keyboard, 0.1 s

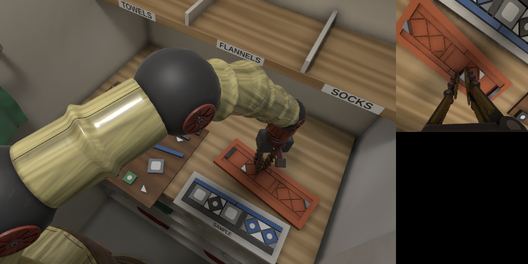R 240 800 413, -1 100 0, -100 -1 -5, 14. Base. Camera 845, 3 83 56, 100 -3 0

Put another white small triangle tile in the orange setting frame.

> f3 x3
